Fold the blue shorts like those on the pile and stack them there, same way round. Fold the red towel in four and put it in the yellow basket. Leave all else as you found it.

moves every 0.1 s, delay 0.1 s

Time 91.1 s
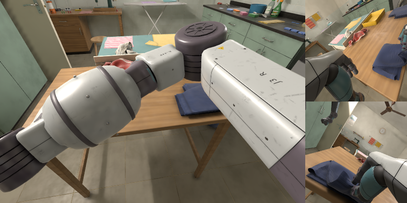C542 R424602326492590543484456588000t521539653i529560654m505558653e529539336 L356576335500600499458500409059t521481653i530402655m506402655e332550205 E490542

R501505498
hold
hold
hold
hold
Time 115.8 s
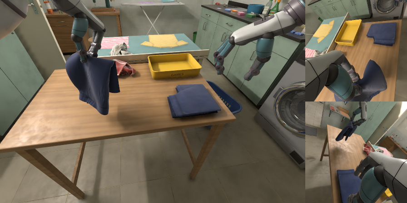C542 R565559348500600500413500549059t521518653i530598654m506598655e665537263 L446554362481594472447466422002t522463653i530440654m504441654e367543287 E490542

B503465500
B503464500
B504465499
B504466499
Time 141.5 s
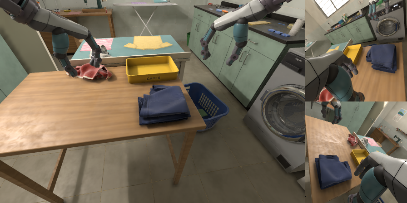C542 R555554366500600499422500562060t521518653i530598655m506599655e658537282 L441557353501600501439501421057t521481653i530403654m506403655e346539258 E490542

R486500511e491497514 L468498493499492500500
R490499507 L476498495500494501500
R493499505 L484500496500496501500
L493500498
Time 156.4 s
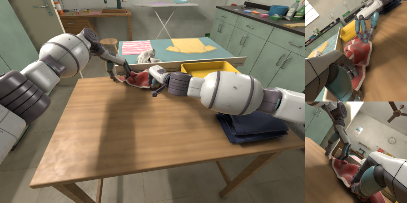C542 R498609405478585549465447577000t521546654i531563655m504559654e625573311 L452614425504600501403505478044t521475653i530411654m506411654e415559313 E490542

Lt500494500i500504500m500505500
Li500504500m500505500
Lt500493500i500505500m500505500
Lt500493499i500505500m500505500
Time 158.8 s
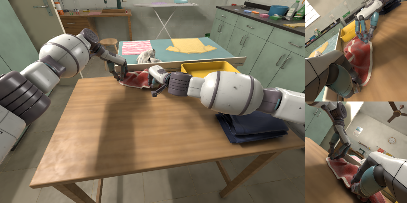C542 R498609405478585549465447577000t521546654i531563655m504559654e625573311 L452615425505600502403505478000t519456654i530438655m506438654e414560313 E490542

hold
R500499501 L500501500
R500497500499499500500 L500497500500499500500
R501493500498499500500 L500491499500497500500
R501489499497498499500 L500484498500496500500
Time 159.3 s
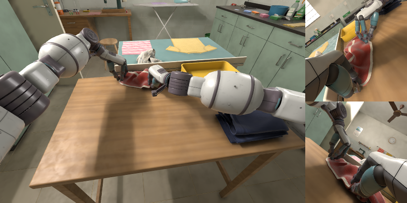C542 R498608405478585548464447577000t521546654i531563655m504559654e626572311 L452614425505600502403505477000t519456654i530438655m507438655e413560312 E490542

R501485498496498498500 L500479497500496500500
R501483498496498498500e503480504 L499478496500495500500
R501484497496497498500e504480503 L499479495500494499500
R502484497496496498500e505481501 L499480494500493498500
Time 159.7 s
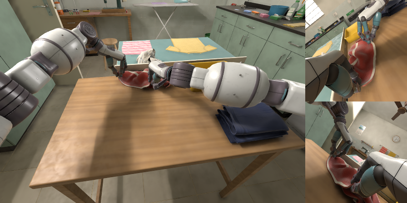C542 R498602404479588543461452579000t521547654i531563655m504559654e627566312 L452606424505600502404505471000t519456654i530438655m507438655e407558310 E490542

R503484496497496498500e505482500 L499481492501492498500
R504483495497496498500 L498481490501492498500
R504484494496496498500 L498482489501493497500
R504483494496496498500 L498481488501493497500e475497487
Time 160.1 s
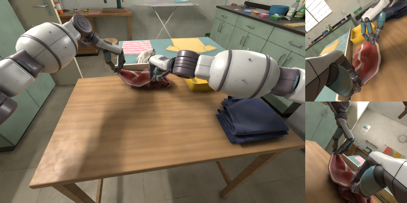C542 R500596402479590538455457578000t521547654i531563655m504559654e629558312 L451597421506600503409507460000t519456654i530438655m507438655e396558305 E490542

R504484493496495498500 L497482487501493498500
R505483493497495498500 L497481485501492498500
R506484492497496498500 L497484483500492498500
R507484492496496498500 L497484482501493498500
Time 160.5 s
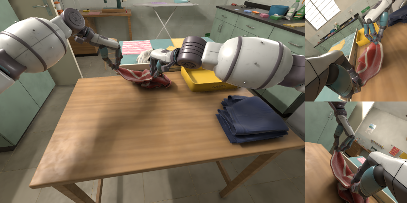C542 R502589399479593532448462577000t521547654i531563655m504559654e631551312 L450589415509599506414510450000t519456654i530438655m507437655e385557298 E490542

R506485492496496498500 L497486484501494498500
R505486492497497499500 L497488485500494498500
R504490494498498499500e504489497 L498491489500496498500
R503494497 L499494492500497499500
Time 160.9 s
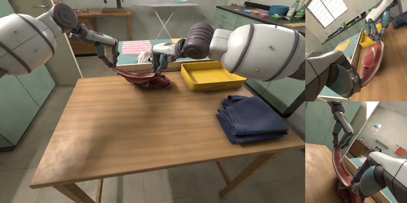C542 R505582395480595526443467575000t521547654i531563655m504559654e634545310 L449582407510599508420513441000t519456654i530439655m507437655e374556291 E490542

R501497499
hold
hold
R500500500
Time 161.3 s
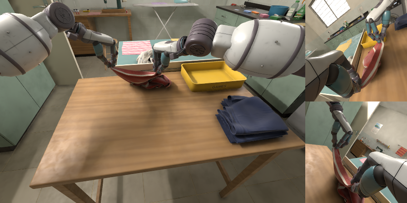C542 R505581394481595525443468575000t521547654i531563655m504559654e634544309 L449581406511599508421514440000t519456654i530439655m507437655e373556290 E490542

hold
hold
L499499499
hold
hold
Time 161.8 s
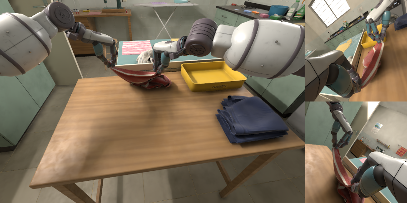C542 R505581394481595525443468575000t521547654i531563655m504559654e634544309 L448581406511599508421514440000t519456654i530439655m507437655e373556290 E490542

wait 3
R500497500499499500500 L500496498
R501492499 L500492496501499499500
R501485498500498500500 L500485493501498499500e491492493
R501481497500497500500 L499481490501497499500
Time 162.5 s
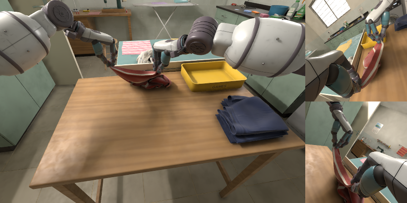C542 R505579394480595524442469575000t521547654i531563655m504559654e634543309 L449580405511599509422514439000t519456654i530439655m507437655e372556289 E490542

R502476496500496500500 L499476489502496499500
R502473496500496500500 L500474487502497498500
R502473496500496500500e502487498 L500472487501497498500
R501473496500496500500e502487498 L500473486501496498500
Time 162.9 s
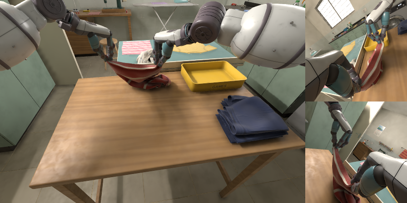C542 R506569392479595523438469572000t521547654i531563655m504559654e636540308 L448570401513599512425517436000t519456654i530439655m507437655e368552285 E490542

R502473495500497499500e500486499 L499474486501496498500
R502473495500497499500 L499473486501496498500
R501473495500496500500 L500473486501496498500
R502474495499496500500 L499474486502497499500e491487491
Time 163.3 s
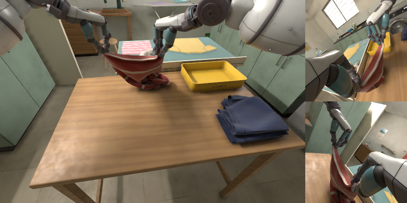C542 R506557390479595523434469568000t521547654i531563655m504559654e636534308 L449558395515598514430520432000t519456654i530439655m507437655e364547282 E490542

R502474494499496500500 L499474486502497499500
R501473494500496500500 L499473486501496498500
R501474494500496500500 L500473486501496498500
R501474494500496500500e500489499 L500473486502497498500
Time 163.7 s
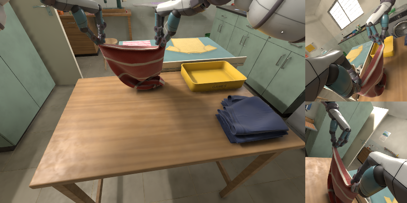C542 R507546387477595521430469564000t521547654i531563655m504559654e636531307 L448546389516597517434523429000t519456653i530439655m507437655e360543278 E490542

R502473493 L499474485502497498500e492488490
R502473493500498501500 L498474485
R501473492501498501500 L499472485502498498500
R501476492501499501500 L500476485
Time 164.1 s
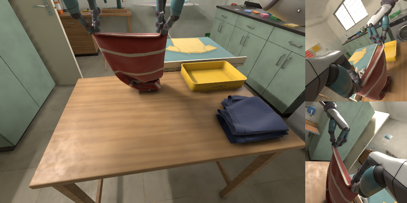C542 R508534384476595520427468561000t521547654i531563655m504559653e637526306 L448534383517596521438527427000t519456653i530439655m507437655e357538274 E490542

R500474492501499502500 L499474485502499499500
R500474491501498502500 L499474485502499498500
R501474490 L499474485502499498500
R500474490501499501500 L499474485502499498500e495488492
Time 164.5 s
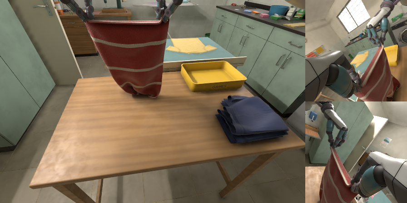C542 R508523381473594521427466559000t521547654i531563655m504559653e637523306 L448523376519595524440531426000t519456653i530439655m507437655e355535271 E490542

R499473490501499502500e500491498 L499474484502499499500
R500475489501498501500e500488497 L499474484502498499500
R500473489501498501500 L499474484502498498500
R499474489501499502500 L499476484502499498500
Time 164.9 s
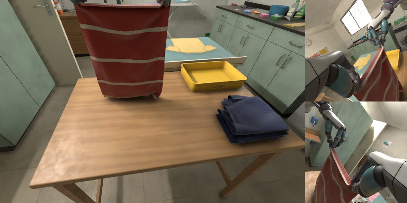C542 R508510375471593522426463556000t521547654i531563655m504559653e636518305 L448510369521594528443535426000t518456653i530439655m507437655e352528266 E490542

R499474489501499502500 L498474484502499498500
R499475488501499501500 L498474484
R499475488501499501500 L499475484502499499500
R499474488501498502500e498488498 L500475484502499498500
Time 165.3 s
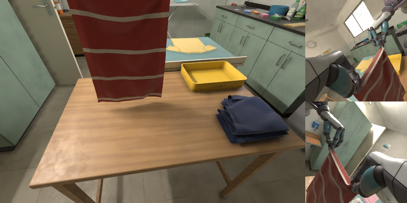C542 R507500371469592523426461555000t521547654i531563655m504559653e636516304 L447500363523592531445538426000t518456653i530439655m507437655e351526265 E490542

R499477488 L499477485502499498500
R499480489501499501500 L499480487
R499486493 L499486490501499499500
R499491496 L500491494
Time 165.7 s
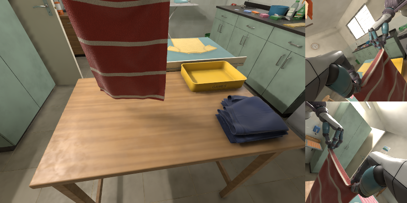C542 R507490366466591524426459553000t521547654i531563655m504559653e635512304 L447490356524591534447542426000t518456653i530439655m507437655e351523263 E490542

L500496498
R500498499 Le499496497
hold
hold
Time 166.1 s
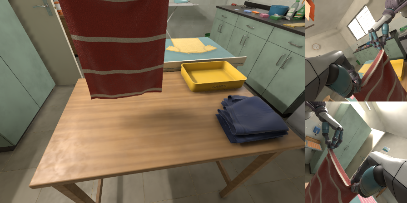C542 R506488365466591524426459553000t521547654i531563655m504559653e635510304 L447487355525591534447542426000t518456653i530439655m507437655e350521261 E490542

hold
hold
hold
hold
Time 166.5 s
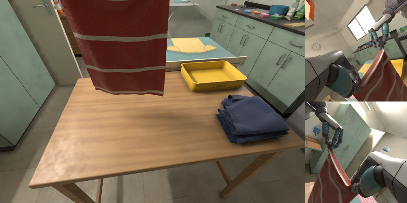C542 R506487364466591524426458553000t521547654i531563655m504559653e635510304 L447487355525591534447542426000t518456653i530439655m507437655e350520261 E490542

hold
hold
hold
hold
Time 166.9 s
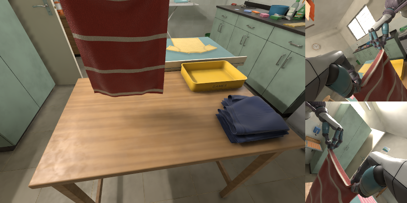C542 R506487364466591524426458553000t521547654i531563655m504559653e635510304 L447487355525591534447542426000t518456653i530439655m507437655e350520261 E490542

hold
hold
hold
hold
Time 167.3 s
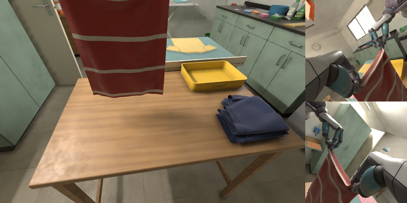C542 R506487364466591524426459553000t521547654i531563655m504559653e635510304 L447487355525591534447542426000t518456653i530439655m507437655e350520261 E490542

hold
hold
hold
hold
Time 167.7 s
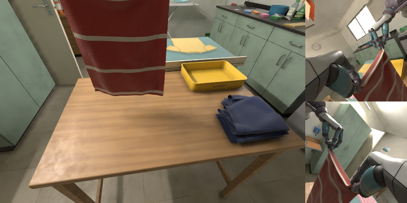C542 R506487364466591524426459553000t521547654i531563655m504559653e635510304 L447487355525591534447542426000t518456653i530439655m507437655e350520261 E490542

hold
hold
hold
hold
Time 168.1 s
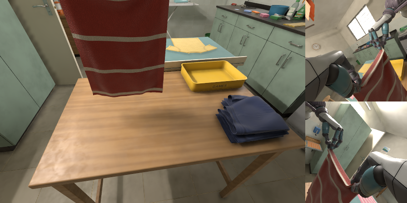C542 R506487364466591524426458553000t521547654i531563655m504559653e635510304 L447487355525591534447542426000t518456653i530439655m507437655e350520261 E490542

hold
hold
hold
hold
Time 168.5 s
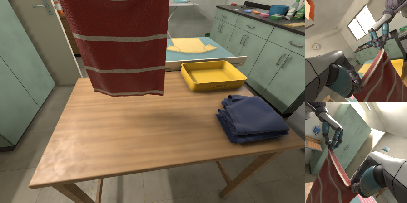C542 R506487364466591524426458553000t521547654i531563655m504559653e635510304 L447487355525591534447542426000t518456653i530439655m507437655e350520261 E490542

hold
hold
hold
hold
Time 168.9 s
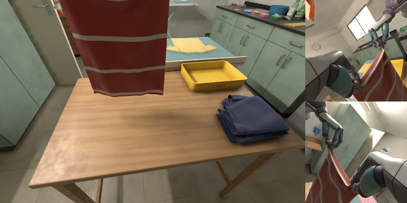C542 R506487364466591524426459553000t521547654i531563655m504559653e635510304 L447487355525591534447542426000t518456653i530439655m507437655e350520261 E490542

hold
hold
hold
hold
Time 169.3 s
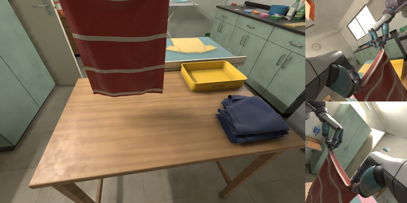C542 R506487364466591524426458553000t521547654i531563655m504559653e635510304 L447487355525591534447542426000t518456653i530439655m507437655e350520261 E490542

hold
hold
hold
hold
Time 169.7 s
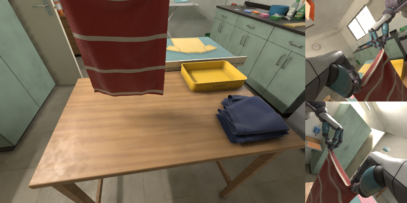C542 R506487364466591524426458553000t521547654i531563655m504559653e635510304 L447487355525591534447542426000t518456653i530439655m507437655e350520261 E490542

R500501498 L500501497
R501501495 L500501494
R502501490 L501502490
R502502486 L503503487500500501500
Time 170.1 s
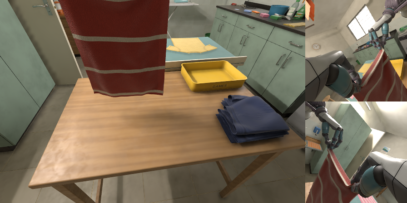C542 R507488363466591524426458553000t521547654i531563655m504559653e636511303 L447488353525591534448542426000t518456653i530439655m507437655e349520259 E490542

R502504484499500499500e507498493 L503505484499500501500
R503506483 L503506482499500501500
R503506483 L502507482499500501500
R502507483499500499500 L502509483498500501500
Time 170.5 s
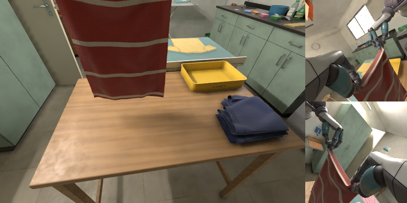C542 R508490357467591523425459553000t521547654i531563655m504559653e638511301 L448490347524591534447541426000t518456653i530439655m507437655e348521257 E490542

R502507484 L503509484
R503508485499500499500 L502509485499500501500
R503509485 L502509485499500501500
R502509485499500499500 L503509485498500501500
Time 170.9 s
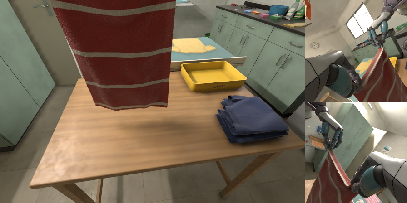C542 R509493350468592523425461553000t521547654i531563655m504559653e641512298 L449494340522592533447539425000t518456653i530439655m507437655e345522253 E490542

R502509485 L503510485
R502510485499499499500e507501492 L502511486499500501500
R502511485499499499500e506500492 L502512485
R502513485499500499500 L503513484499500501500
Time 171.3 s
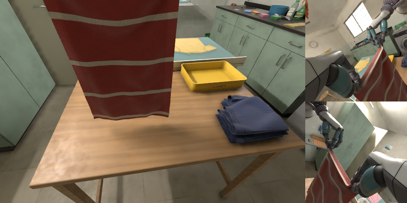C542 R510498343469592522425462554000t521547654i531563655m504559653e644514295 L450498333521593531446537424000t518456653i530439655m507437655e343524250 E490542

R503515485499500499500 L502514485
R503515487499500499500 L502515487498500500500
R501515489499500498500 L502515490e496501489
R501516493 L501516493499500501500e497502492
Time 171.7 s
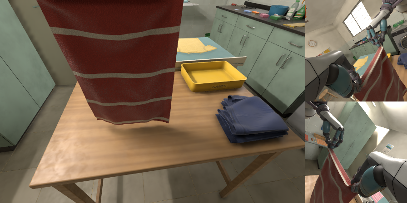C542 R511504337470593521424463554000t521547654i531563655m504559653e648516292 L451505327520593530446536424000t518456653i530439655m507437655e341526245 E490542

R500516497499500499500 L500516497499500501500e498505496
R500515502499500499500 L500515502498500501500e498505498
R499516507499500499500 L499516507498500501500
R498516511498500499500 L498516511
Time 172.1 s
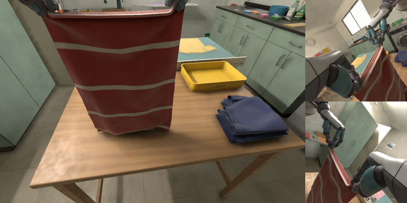C542 R511512336472594520423466554000t521547654i531563655m504559653e649518291 L451512326519594528446534423000t518456653i530439655m507437655e340528243 E490542

R498515513499500498500 L498515513499500501500
R498515514499500498500 L498515514498500501500
R498514513 L498514513
R498513513 L498513513499500501500
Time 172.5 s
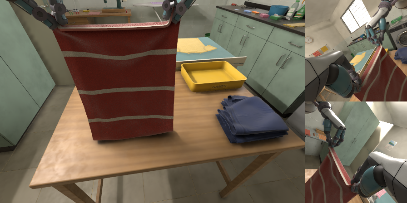C542 R510518341474595518423469555000t521547654i531563655m504559653e648521293 L451519331518595526445531422000t518456653i530439655m507437655e341531245 E490542

R498513513500500499500e498502503 L498512513
R498513513 L498512513500500501500
R498512513499500499500 L497512513500500501500
R498512514 L497512514499500501500
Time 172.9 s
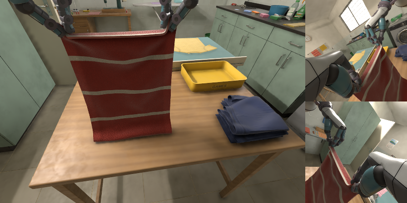C542 R509523346475595518422469555000t521547654i531563655m504559653e647521294 L450524336517595525445530422000t518456653i530439655m507437655e341533246 E490542

R498511515500500499500 L497512515e502501504
R498512515500500499500 L498511515
R497511515500500499500 L498510514500500501500
R497511515500500499500 L497511515499500501500
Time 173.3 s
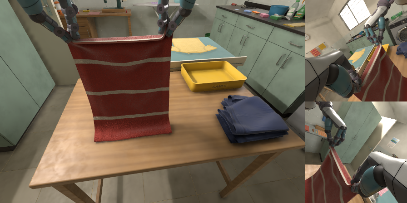C542 R508529353476596516422471555000t521547654i531563655m504559653e644524298 L449530343516596523444528422000t518456653i530439655m507437655e342535249 E490542

R498511515 L497511516
R498511515499500499500 L498511516
R498510516e494500506 L497510516
R497510516500500499500 L497510515499500501500
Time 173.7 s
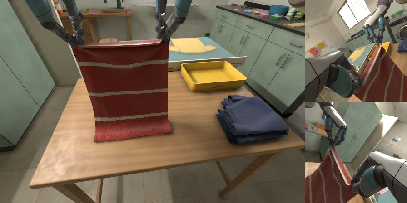C542 R507533359477596515421473556000t521547654i531563655m504559653e642525300 L448534349516596522444527422000t518456653i530439655m507437655e343537252 E490542

R498511515500500499500 L497511515
R498511516 L498511516
R498511516500500499500 L497511516500499501500
R497511515500500499500 L497510515499499501500
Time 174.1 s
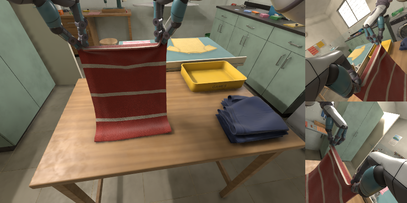C542 R506538366478597515421474556000t521547654i531563655m504559653e640526303 L446539356515597521444526421000t518456653i530439655m507437655e345539255 E490542

R497511514 L498510515499500501500
R498511515500500499500 L497510515e503500505
R498511515499500499500 L497511515500500501500e503501505
R498511515 L497511515
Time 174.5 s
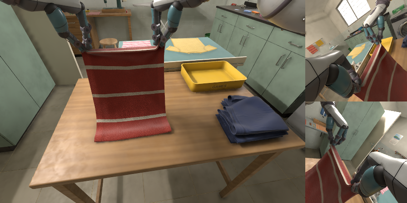C542 R505543373480597514421475556000t521547654i531563655m504559653e637528306 L445544363514597520444524421000t518456653i530439654m507437655e347540258 E490542

R498512515500500499500 L498512515499500501500
R498511515500500499500e493500506 L497510515
R498510515 L497510515
R498510515500501499500 L497510515
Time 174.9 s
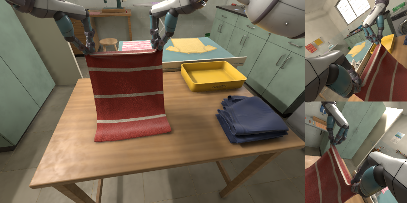C542 R504548379481597513420477556000t521547654i531563655m504559653e634530309 L444549369513597519443523421000t518456653i530439654m507437655e348542262 E490542

R498511515 L498511515499500501500
R498511515500500499500 L497511515
R498511515 L497511515
R498511515500500499500 L497511515499500501500
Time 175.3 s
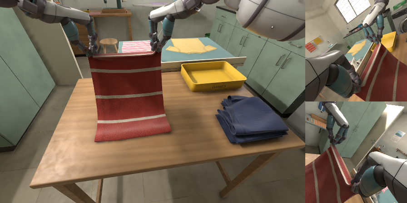C542 R503553386482598512420478556000t521547654i531563655m504559653e631531312 L443554376512598518443521421000t518456653i530439654m507437655e351545265 E490542

R498510515499500499500 L498510515
R498511515499500499500 L498510515
R498511515500500499500e492500506 L497511515500499501500e504501506
R498511516500500499500 L497511515e504500506
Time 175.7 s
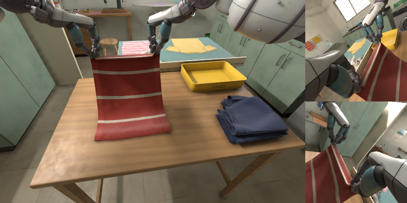C542 R501558392483598511420480556000t521547654i531563655m504559653e627534315 L442558382512598516443520420000t518456653i530439654m507437655e353547269 E490542

R498510515500500499500 L497510515499500501500
R497511514500500499500 L497510515
R498510514500500499500 L497509514
R498508512 L498508512
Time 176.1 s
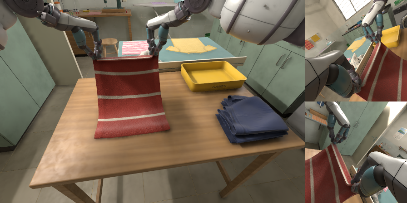C542 R500563400484598510420481556000t521547654i531563655m504559653e623535318 L441563390510598515443518420000t518456653i530439654m507437655e357547273 E490542

R499505509500500499500 L498506508500500501500
R500503505 L498504505
R500501502
hold
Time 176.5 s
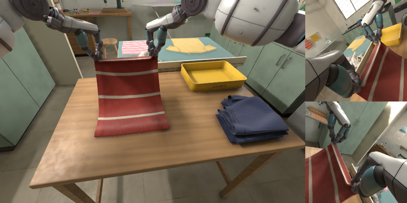C542 R500565403485598510419482556000t521547654i531563655m504559653e621535319 L440566393510598515443518420000t518456653i530439654m507437655e358548275 E490542

R501500500 L500499500
R501500500
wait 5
R500500501 L499499501
R500500503 L499499503
